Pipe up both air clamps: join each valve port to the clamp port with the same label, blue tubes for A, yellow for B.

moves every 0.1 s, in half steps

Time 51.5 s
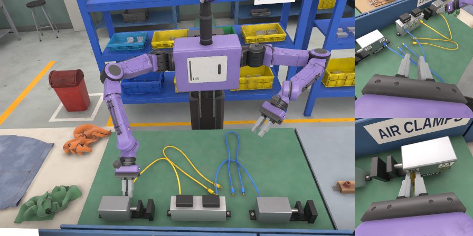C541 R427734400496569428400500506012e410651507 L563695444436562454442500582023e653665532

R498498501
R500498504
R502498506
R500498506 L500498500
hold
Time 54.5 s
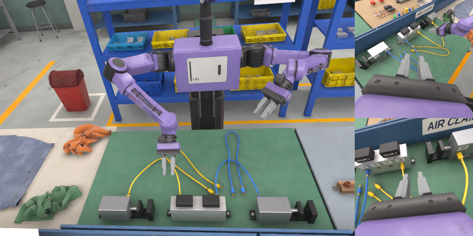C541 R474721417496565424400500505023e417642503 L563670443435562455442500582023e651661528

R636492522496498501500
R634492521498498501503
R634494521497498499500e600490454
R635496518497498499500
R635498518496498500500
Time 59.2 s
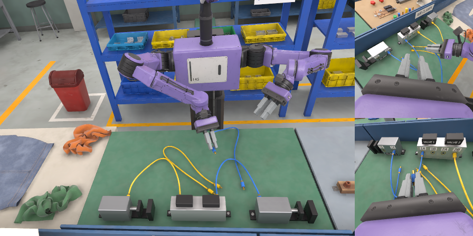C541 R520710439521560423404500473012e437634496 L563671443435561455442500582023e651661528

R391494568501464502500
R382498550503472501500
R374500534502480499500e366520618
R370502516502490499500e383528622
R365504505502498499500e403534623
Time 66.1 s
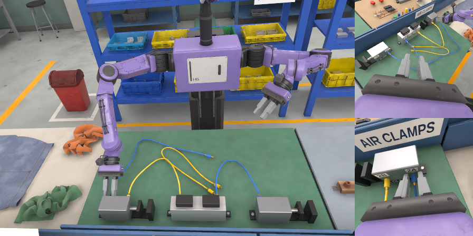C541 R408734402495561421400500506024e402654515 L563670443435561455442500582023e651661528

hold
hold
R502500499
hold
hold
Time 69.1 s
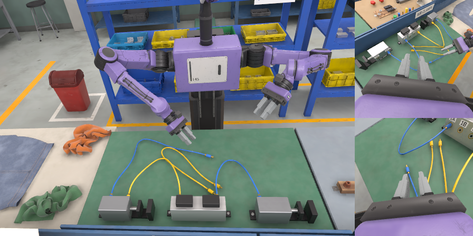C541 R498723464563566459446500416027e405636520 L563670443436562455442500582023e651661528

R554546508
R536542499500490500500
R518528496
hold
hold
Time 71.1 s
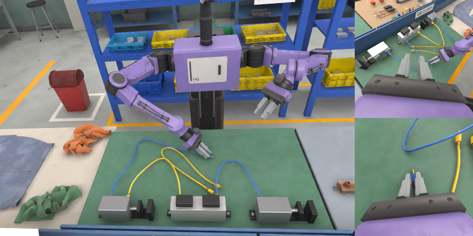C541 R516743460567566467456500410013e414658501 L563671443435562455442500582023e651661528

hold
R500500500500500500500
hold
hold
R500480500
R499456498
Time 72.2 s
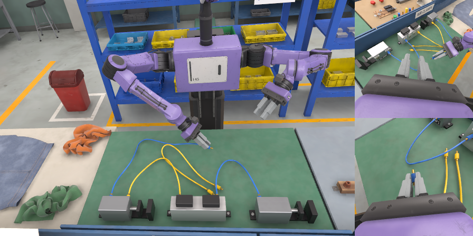C541 R515725458567566465454500411012e417637506 L563671443435561455442500582023e651661528

R473438438500538500500e511450519
R469462433500544500500e500488506
R468476431500546500500
R467486429500546500500
R467492429500544500500
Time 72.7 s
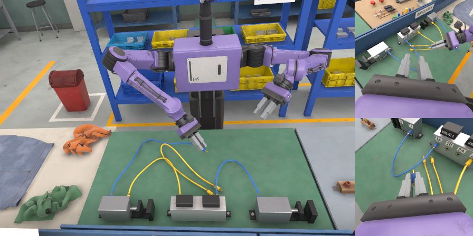C541 R508714443552567446428500431012e418631508 L563670443435562455442500582023e652661528

R466498431500544500500
R466502431498546501500
R468508437498546501500
R471512440498546501500
R474516446500546500500
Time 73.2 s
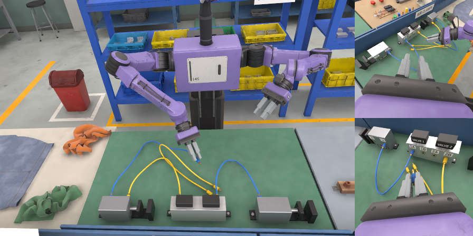C541 R502714430533566433410500455012e422635503 L563671443435562455442500582023e652661528

R475522450500546500500
R476526453500546500500
R478532457500544500500
R481542454500544500500
R483552449500542500500
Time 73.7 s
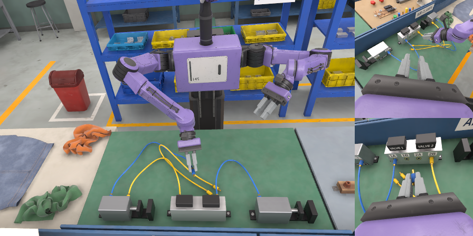C541 R496721418507567426400500491012e432639495 L563670443436562455442500582023e651661528

R485562437500532500500
R489566429
R493556434
R494538449
R498520471500500500500
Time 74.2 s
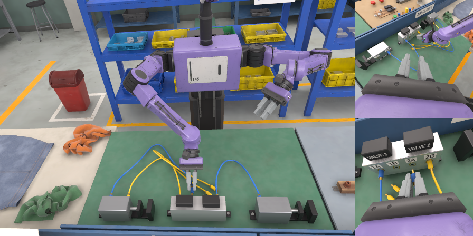C541 R494733404496567426400500506012e441650489 L563671443435562455442500582023e652661528

hold
hold
hold
hold
hold
R498498494
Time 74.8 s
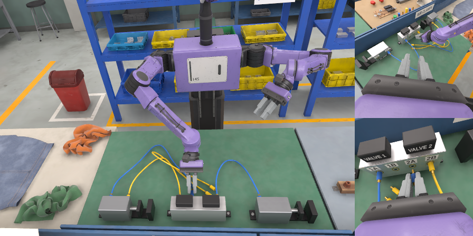C541 R494734403496567426400500506012e442651488 L563671443435562455442500582023e652661528

R498498488501502502500
R498498482
R499500479
R501500478
R501500478
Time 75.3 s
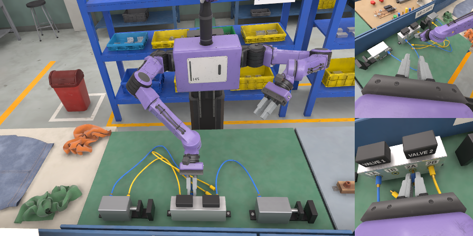C541 R494734399495567426400500506012e444652487 L563671443435562455442500582023e652661528

R497500475
R497500474
R498500471
R496500467
R496500467496500500500
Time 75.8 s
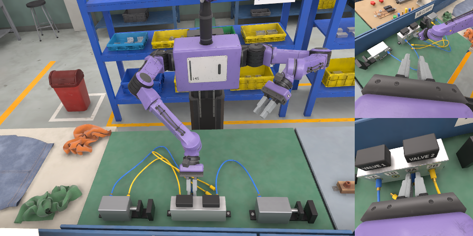C541 R494734397495569427400499507012e445654487 L563670444435561455442500582023e651661528

R495500470
hold
hold
hold
R496498484
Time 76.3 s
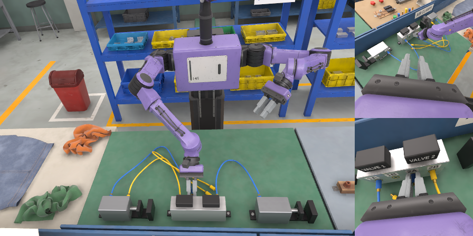C541 R494734396495569428400500506012e445654487 L563670444435561455442500582023e651661528

R497498492
R498498501
R500500504
R500500506
hold
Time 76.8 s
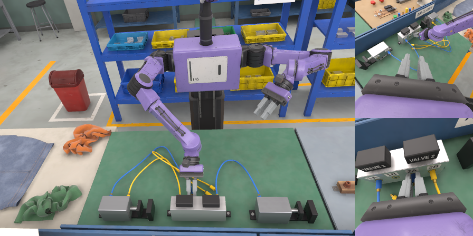C541 R494734396495567426400500506012e444653487 L563671443435562455442500582023e652661528

hold
hold
R499500503500500500511
R498500501
R500500500
R501498497
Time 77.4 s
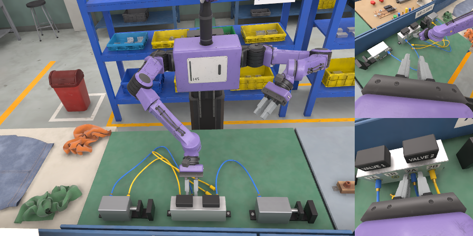C541 R493734397495567426400500506023e444654487 L563670443435561455442500582023e652661528

hold
hold
hold
hold
R499484515e496476506 L482510496500498500500
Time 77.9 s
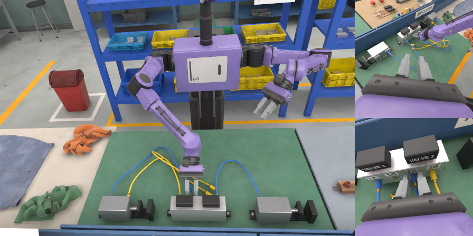C541 R494734397495567426400500507023e445654487 L563671443435561455442500582023e651661528

R499466532 L462524490500496500500
R494442558500496500500 L434544484501488497500
R485430574500490500500 L416556480501478497500
R475432577498478501500 L406562477501468497500
R466444575498466501500 L406562477501460497500
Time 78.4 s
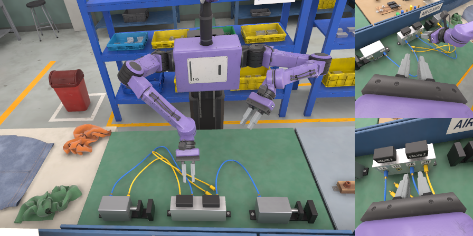C541 R491721409501566425400500498023e436642493 L548681439443563447432500573023e647662518

R454454572496456500500 L415560478503454497500e440508411
R446456578496452500500 L421556478503452497500
R433456584496454500500 L426552478502450499500
R423456592497458499500 L428550480501452497500
R416456597497462499500 L431550481501452497500
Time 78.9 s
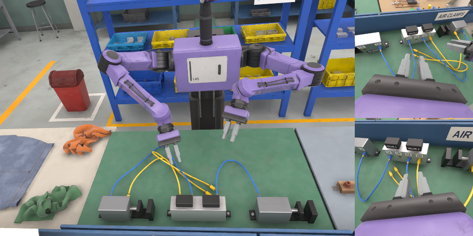C541 R477712427525564427406499466023e410636512 L531693434466566433411500545023e632663499

R416458597497464499500 L434550482503452497500
R420460594499468498500 L438548482504452499500
R426464587499472496500 L445544484502454499500
R444470561499482496500e499446594 L462530489502468499500
R467482531e496484557 L481516494500482500500
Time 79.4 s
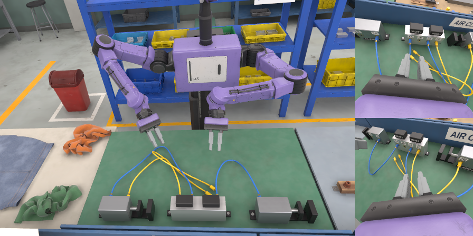C541 R461704445541562433415500448023e398630541 L519702430488567427401500516023e610662486

Re479530529
Re466562519
R500500500e462580518
Re464590518
Re469592516
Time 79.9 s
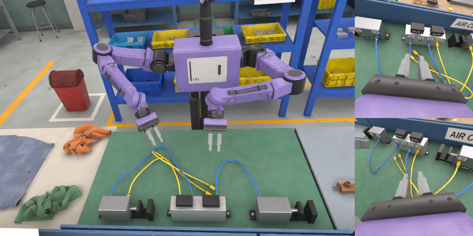C541 R461703445541562433415500448023e392641546 L519703430489567427401500514023e608662485

Re477586513
Re485576510
Re491562505
Re492550507
R481492518500498500500 L490506497502492499500
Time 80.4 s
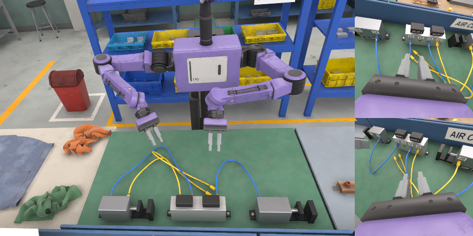C541 R461703445541562433415500448023e388657548 L519703430489567427401500514023e608662485

R455480545498492501500e498632582 L476520494502478499500
R432468570497490499500e515658610 L462532490504464499500
R417466582499490498500e530646617 L456538491504456499500
R420470579 L458538490504454500503
R439476561500496500500 L465538492504454500500
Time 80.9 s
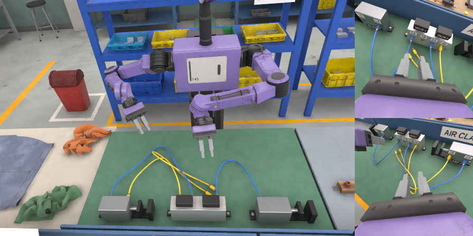C541 R445697460545561435418500443023e391685569 L511710428510570429401500486026e591662481

R464482541 L471536491505454502500
L476536492503454501500
R494496507 L478534493503454501500
L483530494503454501500
L489530493503454503500
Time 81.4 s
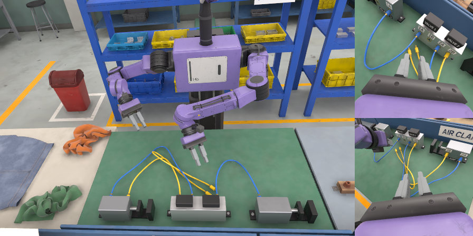C541 R442696463545561435418500443023e394690575 L507718426533572439412500453026e570664482

L493530494503454503500
L499534492503454503500
L505542490503456503500
L510550488503464503500
L513550484
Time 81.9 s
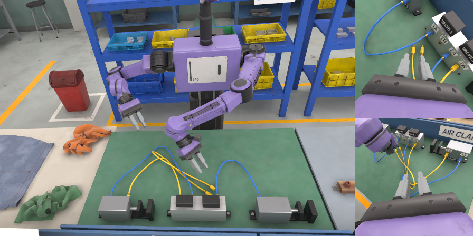C541 R442696463545561435418500443023e394690575 L507726424549574454431500428026e555670487

L514538486
L512522491500498500500
hold
L502502499
hold
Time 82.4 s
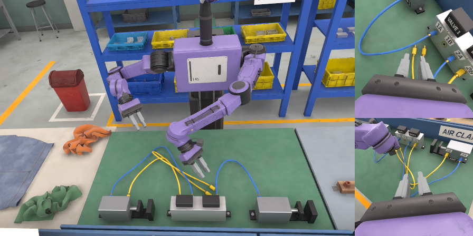C541 R442696463545561435418500443023e394690575 L509730422550574455433500426026e553673488

hold
L504514494
L509530490500502500500
L517548483500504500500
L521552477
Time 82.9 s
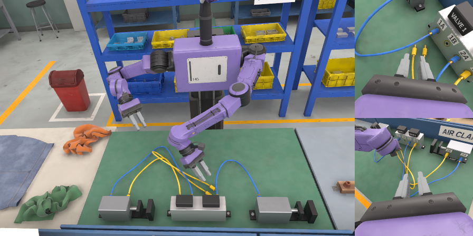C541 R442696463545561435418500443023e394690575 L510736420549574454432500427026e553676488

L524550474500504500500
L524540474
L521528477
L519518482
L513510489
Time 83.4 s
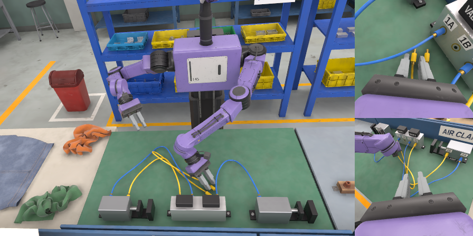C541 R442696463545561435418500443023e394690575 L515743416548574454431500428026e554681489

hold
hold
L500500500498500501474
hold
hold
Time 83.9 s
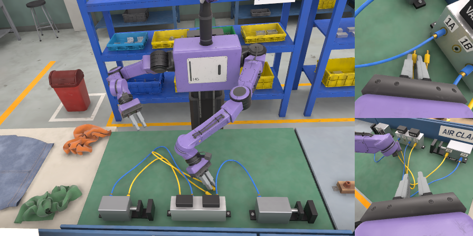C541 R442696463545561435418500443023e394690575 L516744415548574453431500428013e555681489

hold
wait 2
L483496513
L468492529
L453482558
L452470584500502500500
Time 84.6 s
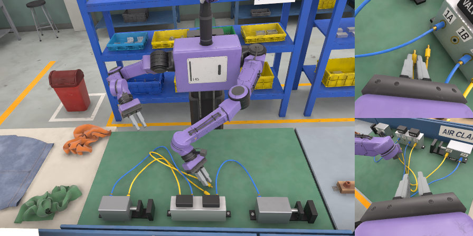C541 R442696463545561435418500443023e394690575 L510742421548574453430499428012e553680489

L468458604
L489448615502504499500
L510440618502506499500
L520436618502506499500
L526434616502506499500
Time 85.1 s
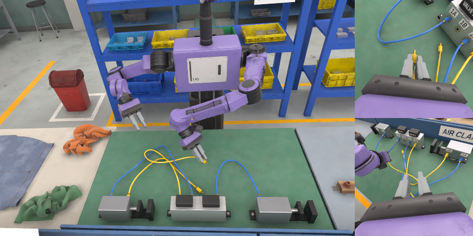C541 R442696463545561435418500443023e394690575 L508730445545574450427499432012e563670484

L530432615502508499500
L535430611501510497500
L540430609501510497500
L547430604501512497500
L554432600502516499500
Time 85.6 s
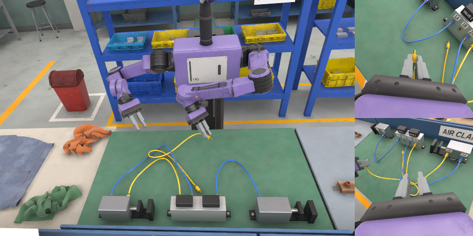C541 R442696463545561435418500443023e394690575 L516715469541574447421499438012e572655482

L562442582502524499500
L566454559502532499500
L559476521501538497500e585490500
L542494487499544498500e588508502
L525506463499546498500
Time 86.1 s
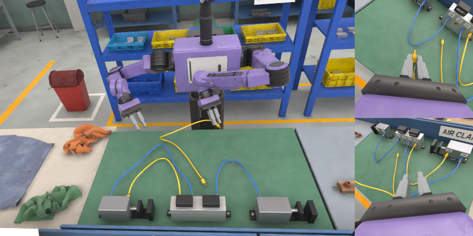C541 R442695463545561435418500443023e394690575 L527708477528574439409500458012e589649482

L515512454500546500500
L510512452500546500500
L509514450500548500500
L510514447500548500500
L511516445500546500500
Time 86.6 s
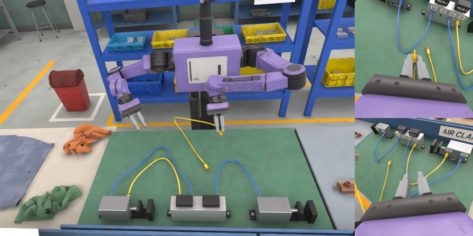C541 R442695463545561435418500443023e394690575 L530711465503574433400500495012e608656485

L511516443498546501500
L510516441499546503500
L513518438501548502500
L516518434500548500500
L524522427500548500500
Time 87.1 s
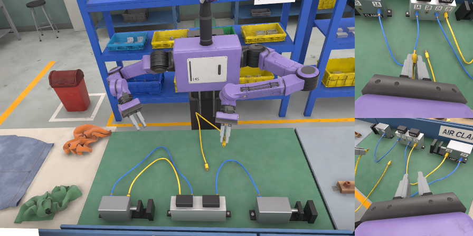C541 R442695463545561435418500443023e394690575 L533715451480574436405501530012e625665494

L530522419498546501500
L543524407499540503500
L559526401499530503500
L578526401501510502500
L596524407500492500500
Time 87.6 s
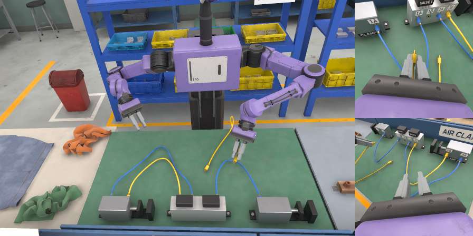C541 R442695463545561435418500443023e394690575 L545721432466574442414500550012e636668503

L606522418500474500500
L610522429498462501500e516512520
L608522441500456500500e513516517
L604522447500454500500e509512512
L601522445499454498500
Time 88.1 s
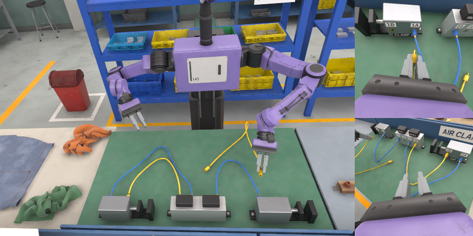C541 R442695463545561435418500443023e394690575 L568726417483574435403499524012e639670508

L596526441499456498500
L573532426499466498500
L545536415
L518532421
L501526440500498500500
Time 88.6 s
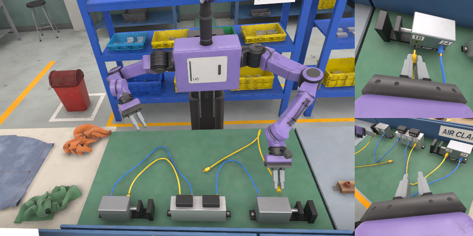C541 R442696463545561435418500443023e394690575 L580733401496574433400500506012e635673503

L494514466
hold
hold
L500498500
hold
hold
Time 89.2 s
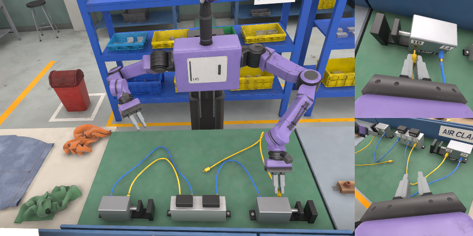C541 R442695463545561435418500443023e394690575 L580734398496574433400500506012e632674500

L498500494498502501500
L498500488
L498500482
L497500480
L498500477
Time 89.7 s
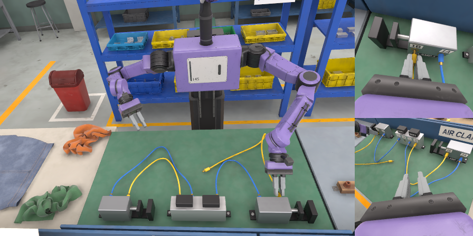C541 R442695463545561435418500443023e394690575 L579734395495573432400500507012e630674499

L498500477
L498498477
L498498473
L499500468
L498500467
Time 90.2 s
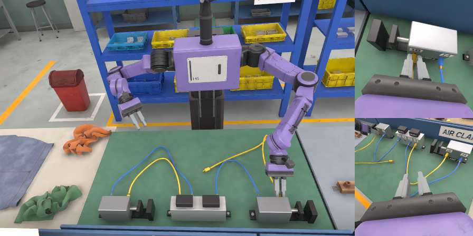C541 R442695464545561435418499443023e394690574 L579734393495575434400500506012e628674497

L498500467
R499504492 L498500465
L497500469494502500500
hold
L498500477
hold
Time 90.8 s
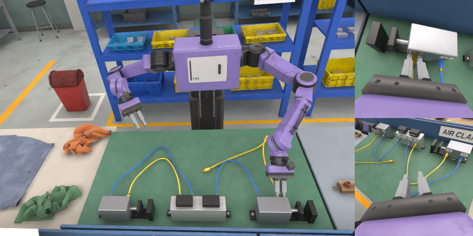C541 R442695464545561435418499443023e394690575 L579734392495575434400500507012e626674496

hold
L499500485
L500500494
L500500500
L500500504
L498500505
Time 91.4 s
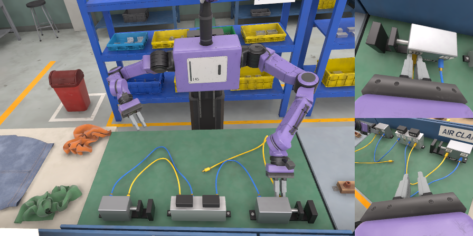C541 R442696463545561435418500443023e394690575 L579734392495574432400500507012e628674497

hold
hold
hold
L499500503500500500511
L498500501
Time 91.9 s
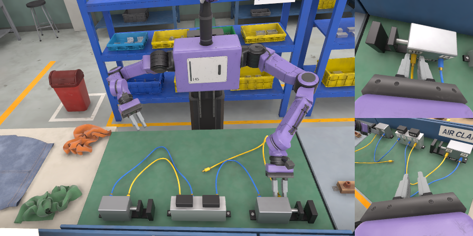C541 R442696463545561435418500443023e394690575 L579734392495573432400500507023e628674497

L501498497
hold
hold
hold
hold
L500484513
